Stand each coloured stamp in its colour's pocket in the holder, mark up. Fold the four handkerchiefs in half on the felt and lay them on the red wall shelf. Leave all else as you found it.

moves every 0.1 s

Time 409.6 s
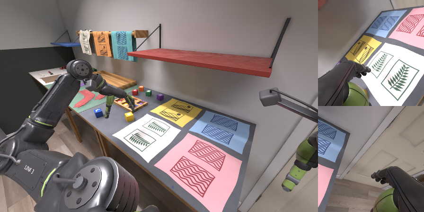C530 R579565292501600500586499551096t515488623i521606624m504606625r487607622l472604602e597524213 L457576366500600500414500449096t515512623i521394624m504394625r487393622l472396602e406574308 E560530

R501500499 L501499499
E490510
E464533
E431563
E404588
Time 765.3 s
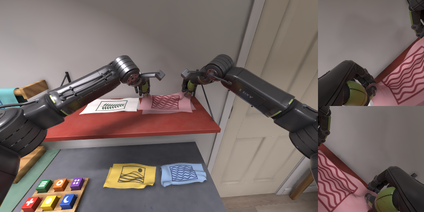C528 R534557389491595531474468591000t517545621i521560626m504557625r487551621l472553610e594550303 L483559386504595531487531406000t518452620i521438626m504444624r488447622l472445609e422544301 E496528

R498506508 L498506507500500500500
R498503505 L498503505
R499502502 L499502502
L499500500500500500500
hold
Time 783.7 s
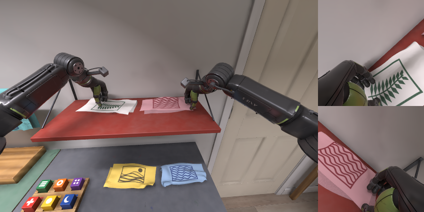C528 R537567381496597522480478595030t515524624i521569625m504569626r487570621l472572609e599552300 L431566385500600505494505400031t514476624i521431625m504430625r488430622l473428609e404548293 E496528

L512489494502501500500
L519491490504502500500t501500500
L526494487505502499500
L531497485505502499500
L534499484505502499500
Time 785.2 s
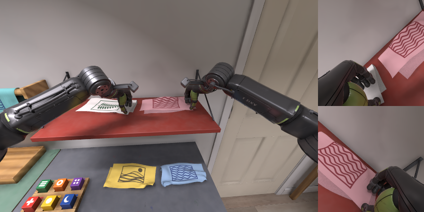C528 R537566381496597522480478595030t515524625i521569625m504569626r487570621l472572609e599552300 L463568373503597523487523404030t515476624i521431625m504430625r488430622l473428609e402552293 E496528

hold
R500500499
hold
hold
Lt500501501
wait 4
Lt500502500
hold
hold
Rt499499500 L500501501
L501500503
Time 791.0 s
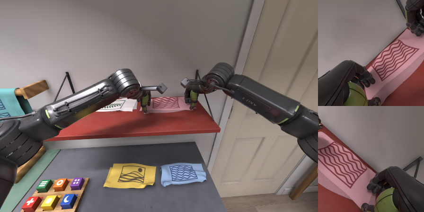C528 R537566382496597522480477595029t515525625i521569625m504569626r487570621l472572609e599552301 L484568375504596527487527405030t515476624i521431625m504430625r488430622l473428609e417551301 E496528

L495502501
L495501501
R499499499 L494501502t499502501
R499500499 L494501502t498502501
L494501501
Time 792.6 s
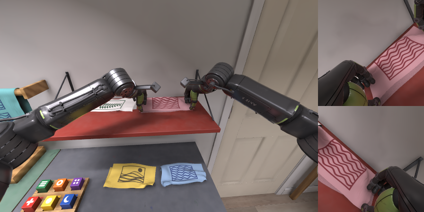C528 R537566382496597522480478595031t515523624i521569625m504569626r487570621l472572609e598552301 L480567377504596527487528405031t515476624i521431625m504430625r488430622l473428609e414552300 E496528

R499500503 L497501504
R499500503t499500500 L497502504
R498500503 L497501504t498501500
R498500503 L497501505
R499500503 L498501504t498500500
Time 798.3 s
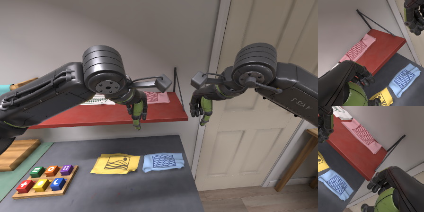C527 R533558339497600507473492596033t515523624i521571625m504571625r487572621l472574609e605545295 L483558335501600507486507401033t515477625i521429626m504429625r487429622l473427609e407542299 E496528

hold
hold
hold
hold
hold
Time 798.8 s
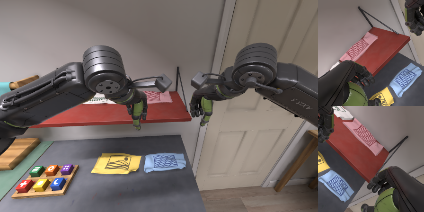C528 R535558338498600506473493596033t515523624i521571625m504571625r487572621l472574609e609545291 L484559334502600506486507401033t515477625i521429626m504429625r487429622l473427609e412542296 E496528

hold
hold
L497500501
hold
E500502
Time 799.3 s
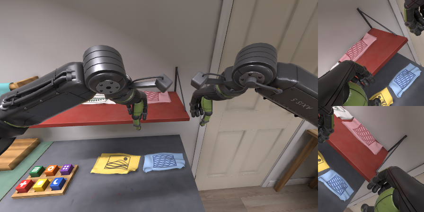C528 R534558338498600507473493596033t515523624i521571625m504571625r487572621l472574609e608545292 L484559335501600507486507401033t515477625i521429626m504429625r487429622l473427609e411542296 E496528

E498517
E495539
E492556
E493552
hold
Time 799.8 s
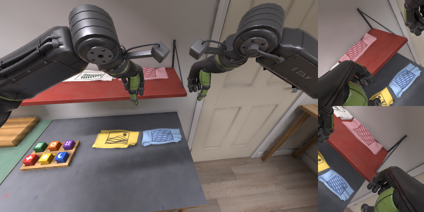C538 R532554340498600507471493595033t515523624i521571625m504571625r487572621l472574609e606540296 L482555336501600507488507401033t515477625i521429626m504429625r487429622l473427609e409538296 E494539

hold
hold
hold
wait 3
R500500499 L499500499
R500503499e500505500 L499504498e500505500
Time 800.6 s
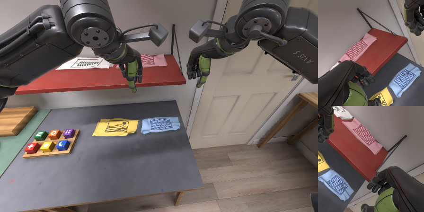C542 R531553341498600507470493595033t515523624i521571625m504571625r487572621l472574609e606539297 L481554336501600507489507401033t515477625i521429626m504429625r487429622l473427609e409537296 E494542

R499509498e499511501 L499509498e500511500
R499515498e499517501 L500514499e501517500
R499519499e499521501 L500519499e501521500
R500523499e500524500 L499524498e500525500
R499527499e501526500 L499527499e499527501
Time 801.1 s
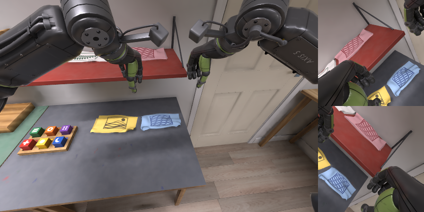C542 R531553341498600507470493595033t515523624i521571625m504571625r487572621l472574609e606539297 L481554336501600507489507401033t515477625i521429626m504429625r487429622l473427609e408537296 E494542

R499525499e501524500 L499525499e499524501
R499519499e500520500 L499519499e500520500
R499517499e499520500 L499518499e500520500
R499521498e500522501 L500521498e500522500
R499518498e500520501 L500518498e501520500
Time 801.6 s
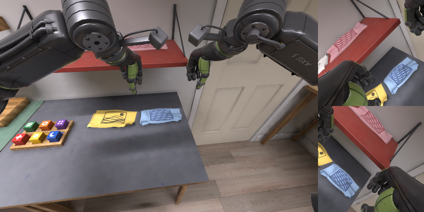C542 R531554341498600507470493595033t515523624i521571625m504571625r487572621l472574609e606540297 L481555336501600507489507401033t515477625i521429626m504429625r487429622l473427609e408538296 E494542

R500517499e500520500 L499518499e500520500
R500519499e499521500 L499519499e500521500
R499521499e500522500 L499521499e500522500
R499522499e500522500 L500522499e500523500
R499521499e500523501 L499521499e500523500
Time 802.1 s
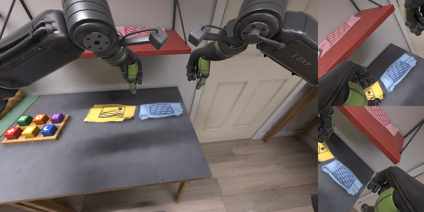C542 R531554341498600507470493595033t515523624i521571625m504571625r487572621l472574609e607540297 L481555336501600507489507401033t515477625i521429626m504429625r487429622l473427609e408537296 E494542

R499519499e499522501 L499520499e500522500
R499520499e500522501 L499520499e500521500
R500519499e500520500 L499519499e500520500
R500517499e500519500 L500517499e501519500
R499513499e498517501 L500513499e502517500
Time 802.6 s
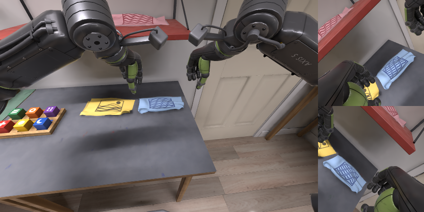C542 R531554342498600507470493595033t515523624i521571625m504571625r487572621l472574609e606540297 L481555336501600507489507401033t515477625i521429626m504429625r487429622l473427609e408537296 E494542

R499507499e498511501 L500507498e501511500
hold
L499499499
hold
hold
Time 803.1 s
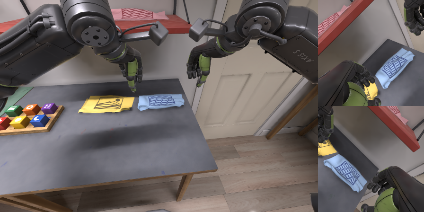C541 R531552342498600507470493595033t515523624i521571625m504571625r487572621l472574609e606539297 L481553336501600507489507401033t515477625i521429626m504429625r487429622l473427609e409537296 E494542

hold
R499504499 L499504500
R499509500 L499509501
R499517503 L499517503
R499525505499500500500 L499524505499500500500i500499500m500499500r500499500l500499500
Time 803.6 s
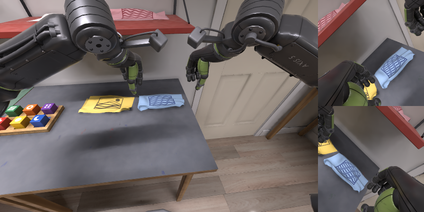C541 R531556343498600507470493595033t515523624i521571625m504571625r487572621l472574609e607541297 L481558337501600507489507401033t515477625i521429626m504429625r487429622l473427609e408539297 E494542

R498532507 L499531507
R498535509499499499500 L499534510t500502500i500499500m500499500r500499500l500498500
R498535511 L498535512499500501500i500499500m500499500r500499500l500499500
R497533514 L498534514t500502500i500498500m500498500r500498500l500498500
R497532516500500500500 L499531517
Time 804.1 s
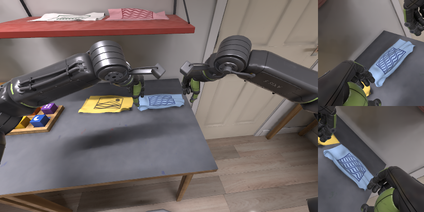C542 R530575349499600505469495595033t515523624i521571625m504571625r487572621l472574609e607550298 L480576344500600505489504401037t515479625i521427626m504427625r487427622l473425609e407550297 E494542

R497529518499500500500 L498529518t500502500i500498500m500498500r500498500l500498500e501514501
R497525519 L498525519499500500500
R497521518 L498521519t500502500i500499500m500499500r500499500
R497517516 L498516517m500499500l500499500
R497511514 L498511513
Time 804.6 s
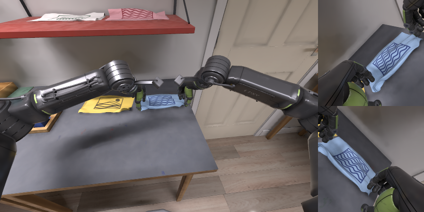C542 R529589359499600503469497595033t515523624i521571625m504571625r487572621l472574609e604556300 L479590354500600503489503401041t514481625i521425626m504425625r487425622l472423609e408557298 E494542

R498506509 L498506509
R499503505 L499503505
R499501502 L500501502
hold
hold
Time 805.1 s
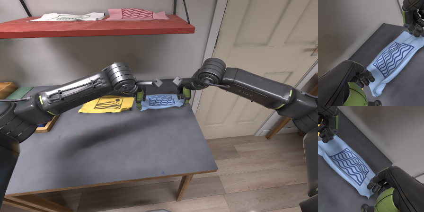C542 R528591362499600504469496595033t515523624i521571625m504571625r487572621l472574609e603558301 L479592357500600503489503401041t514481625i521425626m504425625r487425622l472422609e409558298 E494542

hold
R499500501 L499499501
R499501504 L499501503
R498504507 L499504506500500499500
R498507509 L498506508
R498510509500500499500 L498508508
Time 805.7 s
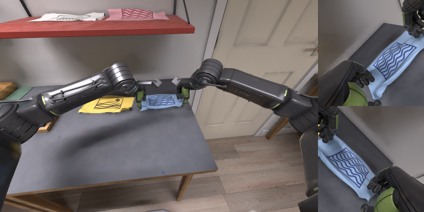C542 R528594365499600503469496595033t515523624i521571625m504571625r487572621l472574609e602559302 L479594360501600503489503401041t514481625i521425626m504425625r487425622l472422609e409559298 E494542

R498510508 L498510506500499500500
R498510505500500500500 L499511503
R499510502 L499511501
R500510500 L499510500
R500508500 L499508500
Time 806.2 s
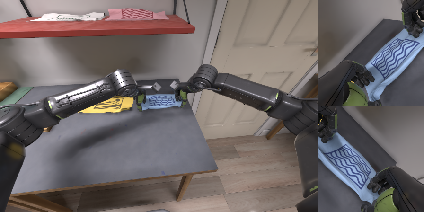C542 R527600368499600503469497595033t515523624i521571625m504571625r487572621l472574609e600561303 L478600362500600503490503401041t514481625i521425626m504425625r487425622l472422609e410563298 E494542

R500505500 L500506499
R499502499 L500503499
L500501499
hold
hold
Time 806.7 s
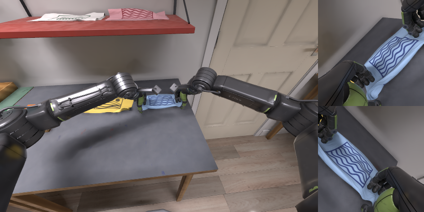C542 R527602368499600503469497595033t515523624i521571625m504571625r487572621l472574609e600562303 L479603362501600503490503401041t514481625i521425626m504425625r487425622l472422609e410564298 E494542

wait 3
R500499500
hold
R500499499
hold
hold
Lt501496500i500504500m500504500r500504500l500504500
Lt501492499m500502500r500506500l500506500
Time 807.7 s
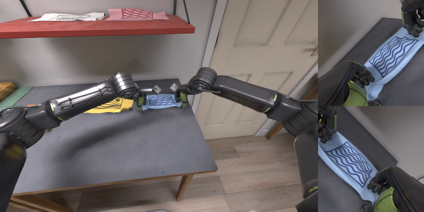C542 R528602369499600503469497595033t515523624i521571625m504571625r487572621l472574609e600562303 L479603362501600503490503401038t515480625i521427626m504427625r487427622l472424609e410564298 E494542

Lt500496500m500504500r500503500l500503500
Lt500492498i500504499r500505500l500506500
Lt500497500i500505500m500505500l500504500
Lm500505500
Lt500496500i500503500m500501500r500503500l500503500
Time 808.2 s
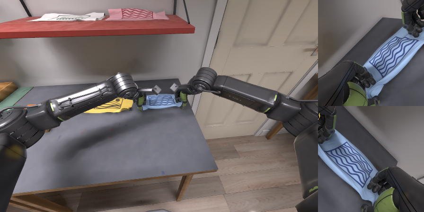C542 R528602369499600503469497595033t515523624i521571625m504571625r487572621l472574609e600562303 L479603362501600503490503401025t515473624i521433626m504432625r487433622l472431610e410564298 E494542

Lt500501500i500501500m501500500r500502500l500501500
Lt501493499i500505499m500502500r500506500l500505500
Lt500498500i500505500m500505500l500505500
Lr500506500l500506500
Lt499499501i500504500m500505500r500506500l500506500
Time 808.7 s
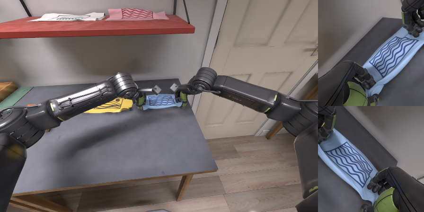C542 R528602369499600503469497595033t515523624i521571625m504571625r487572621l472574609e600562303 L479603362501600503490503401016t515469624i521439625m504436625r487440622l472438610e410564298 E494542

Lt500498501i500505500m500505500r500506500l500506500
Lt500497500m500505500r500506500l501506500
Lt500495500i500504500m500505500r500506500l501506500
Lt500495500i500505500m500505500r500506500l500506500
Lt500495500i500505500m500505500r500506499l500506500
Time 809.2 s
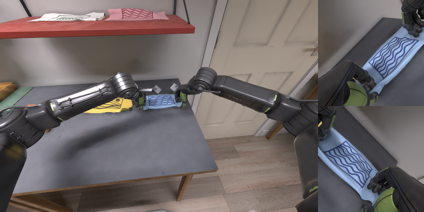C542 R528602369499600503469497595033t515523624i521571625m504571625r487572621l472574609e600562303 L479603362501600503490503401004t515463625i521446626m504444626r487450622l472447610e410564298 E494542

Lt500495500i500505500m500505500l500505499
Lt500495500i500506499m500505500
Lt500494500i500506499m500506500r500501500
Lt500492499i500506498m500507499
Lt500488496i499507498m500504498
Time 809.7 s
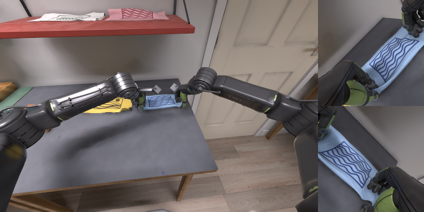C542 R528602369499600503469497595033t515523624i521571625m504571625r487572621l472574609e600562303 L479602363501600503490503401000t515462626i522448626m504448627r487453621l472451609e410564298 E494542

Lt502475490i498514494m501508495
Lt504465483i497520491m501511493
Lt504464483i497521491
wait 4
R500500499
R500502499
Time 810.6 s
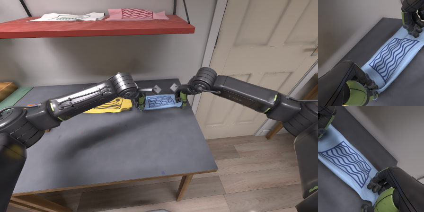C542 R528602369499600503469497595033t515523624i521571625m504571625r487572621l472574609e600562303 L479602362501600503490503401000t516461626i522448626m502449626r487453621l472451609e410564298 E494542

R499502499
R499501499
R499501499
R500502499
hold
Rt500499500
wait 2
Rt500501500i500499500m500499500r500499500l500499500
Rt500503500r500494500l500494500
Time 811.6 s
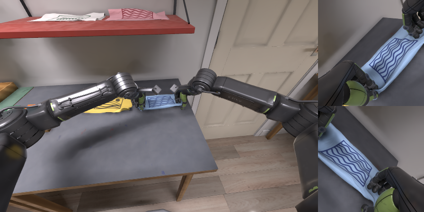C542 R528603369499600503469497595033t515523624i521571625m504571625r487571621l472574609e600563303 L479602363501600503490503401000t516461626i522448626m502449626r487453621l472451609e410564298 E494542

Rt501509498i500496499m500497499
Rt501515497i500493499m500496499
Rt501514497i500494499
Rt501513497i500493499m500496499r500499500l501498500
R500501498t500502500i500497500m500497500r500497500l501497500
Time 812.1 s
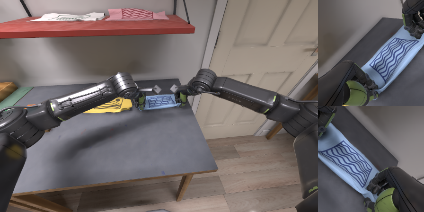C542 R528603369499600503469497595014t516537621i521565624m504567624r487566621l472567609e600563303 L479602363501600503490503401000t516461626i522448626m502449626r487453621l472451609e410564298 E494542

R500502498t500497501i500499500l500497500
Rt499493503r500497500l500497500
Rr500497500
Rt500496502i500501501r500498500
Rt500496501m500500501r500500501
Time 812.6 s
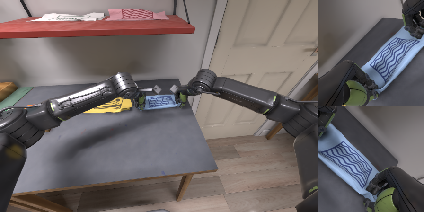C542 R527603369499600504469496595015t516535623i521564624m504565624r487561621l473563609e600563303 L479602363501600503490503401000t516461626i522448626m502449626r487453621l472451609e410564298 E494542

Rt499494502r500504500l500504500
Rt499493502
R500502499t499496502i500500501m500499501r500502500l500502500
Rt500501500m500499500r500496500l500496500
Rt500507498i500496499m500497499r500495500l500494500
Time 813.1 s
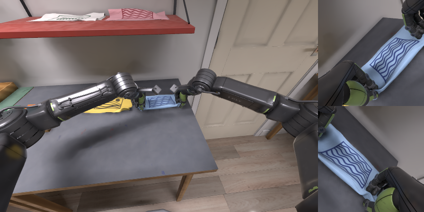C541 R527603369499600504469496595015t515534624i521563625m504564625r487562622l472564610e600563303 L479602363501600503490503401000t516461626i522448626m502449626r487453621l472451609e410564298 E494542

Rt501517494i500491497m500494498r500495500l500494500
R500502498t503526489i500485495m500492497r500497500
Rt503522490
Ri499489496m500495498r500498500
Ri499488496m501494498l500499500
R501502499t502517491r500498500
R501502499t502518491i500487495m500493498l500498500
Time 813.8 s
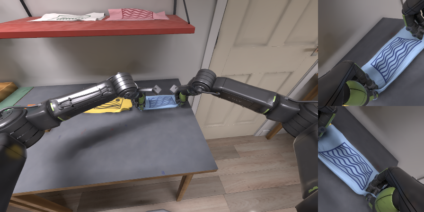C542 R527603369499600504469496595000t516545620i521559624m505559624r487557622l472559610e600563303 L479602363501600503490503401000t516461626i522448626m502449626r487453621l472451609e410564298 E494542

Ri499486495m500493498r500498500
Ri499486495
Rt502519491l500499500
Ri500486495
Rm500493497r500499500l500499500
Rt503520490i499485494m500492497
R500501499l500499500 L499499499
R501500498r500499500 L499498499
R501497498 L499495499
R501494497 L500493498
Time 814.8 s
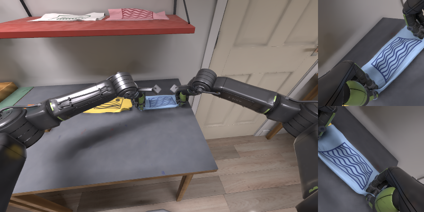C542 R528603368499600503469497595000t516545621i520559625m503558625r487554622l472556610e600562303 L478602362501600503490503401000t516461626i522448626m502449626r487453621l472451609e410564298 E494542

R501490497501500500500 L500491497501500500500e498492500
R500487496t503521490 L500489496e497494499
R500486495501500500500 L499488495502501500500e497495499
R501486494501500500500 L499489494
R501486491502500501500i500484494m501492497r500499500l500499500 L500488493502500499500
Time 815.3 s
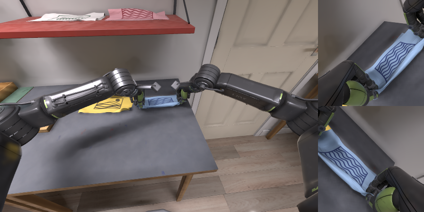C542 R528597366499600505469495595000t515546621i520559625m503558625r487554622l472556609e602560302 L478597361500600505489505401000t516461626i522448626m502449626r487453621l472451609e409560298 E494542

R501485490503500501500 L501485491503500499500
R501487490i500483494 L500487490503500500500
R501488491502500500500t503521489 L500489492502500500500
R500491494 L499492494
R500494496501500501500m501492496r500499500l501499500 L499495496501500500500
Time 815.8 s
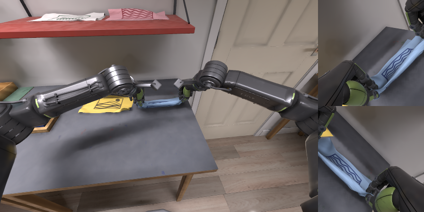C542 R529591362498600509469491595000t516545622i520558625m504557625r487553622l472555609e605558300 L479591357501600509489509401000t516461626i522448626m502449626r487453621l472451609e407559297 E494542

R499497497i500483493 L500497497
hold
Rt503522489
hold
R500499499
hold
R500498499
R500496497 L499497497
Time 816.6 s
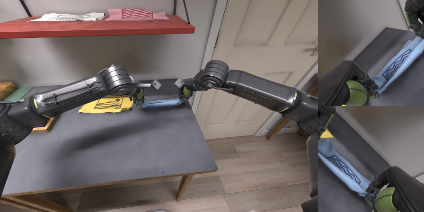C542 R529590362497600509469491595000t516545622i519559625m505557625r487552622l473554609e605558300 L479590356501599510489510401000t516461626i522448626m502449626r487453621l472451609e407558297 E494542

R500493494501500500500 L499494494501500499500
R500490491502500500500 L500490491502500499500
R501486488503500500500 L500487488503500500500
R502483485504500501500 L500484485503500500500
R502482484504500501500 L500483484503500500500
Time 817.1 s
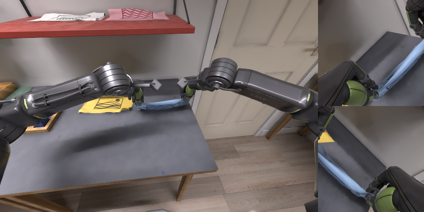C542 R529583356496599514469485594000t516545622i519559625m505557625r487552622l473554609e608556298 L479584351502599514489515402000t516461626i522448626m502449626r487453621l472451609e405556296 E494542

R501481484503500501500 L500482484503500500500
R500480484503500501500 L499481484504500499500
R500478485503500501500e503496499 L498479485504500499500e495488497
R500476486503500501500e503491497 L497477485503500500500e498491498
R499474486503500501500e503487497 L497475486503500500500e496486497
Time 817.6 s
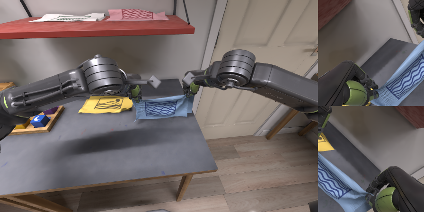C542 R530572348494598520470479593000t516545622i519559625m505557625r487552622l473554609e610553295 L479573343503598521489521403000t516461626i522448626m502449626r487453621l472451609e403552295 E494542

R498474487503500501500 L497476487503500500500
R498477489503500501500 L496477489503500500500
R498481491 L497481491502500500500
R498487494501500500500 L498487494501500500500
R499492497501500500500 L498492496501500500500
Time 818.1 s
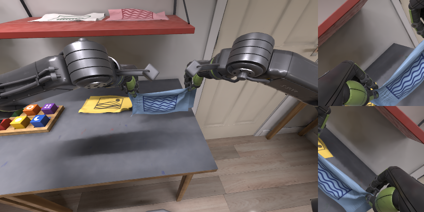C541 R529562344493597524470475592000t516545622i519559625m505557625r487552622l473554609e610548295 L478563339503597525489525404000t516461626i522448626m502449626r487453621l472451609e402546294 E494542

R500496498
hold
R500499499
hold
hold
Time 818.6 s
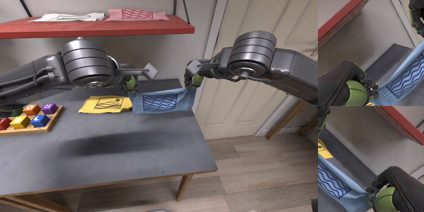C541 R529562344493597525470474592000t516545622i519559625m505557625r487552622l473554609e610547295 L478563339503597526489526404000t516461626i522448626m502449626r487453621l472451609e401545294 E494542

hold
hold
hold
hold
hold
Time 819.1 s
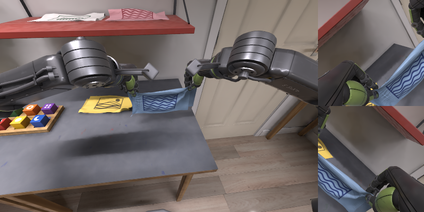C541 R529562344493597525470474592000t516545622i519559625m505557625r487552622l473554609e610547295 L478563339503597526489526404000t516461626i522448626m502449626r487453621l472451609e401545294 E494542

hold
hold
hold
hold
hold
R498496499501500500500 L498496499
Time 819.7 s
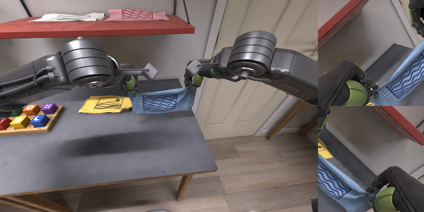C541 R529562344493597525470474592000t516545622i519559625m505557625r487552622l473554609e610547295 L478563339503597526489526404000t516461626i522448626m502449626r487453621l472451609e401545294 E494542

R496492499 L496492498501500500500
R493487498501500501500 L493486497502500499500
R490481497502501501500 L491480497502500499500
R486475496503501501500 L488475497502500500500
R483472496503500501500 L485472496503500500500
